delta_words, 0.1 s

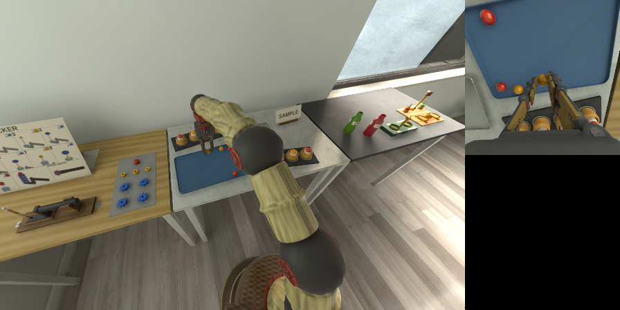R -131 650 584, 0 100 0, -97 0 -22, 25. Base. Camera 724, 0 77 64, 100 0 0

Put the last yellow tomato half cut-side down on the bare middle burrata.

R right 40 up 31 near 1 cw 1 close 1 B500500500
